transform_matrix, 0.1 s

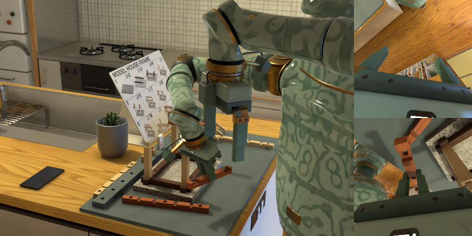R 258 -248 116, -38 -14 -92, 36 -93 -1, 17. L 398 116 379, 0 0 -100, 0 100 0, 110. Base. Camera 771 872 732, -33 -88 -34, -94 35 1
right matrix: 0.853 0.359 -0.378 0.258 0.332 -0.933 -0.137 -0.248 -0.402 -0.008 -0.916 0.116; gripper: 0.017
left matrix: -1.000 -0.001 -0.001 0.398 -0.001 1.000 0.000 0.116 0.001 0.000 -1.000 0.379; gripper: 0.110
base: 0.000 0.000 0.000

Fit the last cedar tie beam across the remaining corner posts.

right matrix: 0.905 0.123 -0.408 0.276 0.116 -0.992 -0.041 -0.276 -0.410 -0.011 -0.912 0.156; gripper: 0.000
left matrix: -1.000 -0.001 -0.001 0.398 -0.001 1.000 0.001 0.117 0.001 0.001 -1.000 0.379
base: 0.000 0.000 0.001
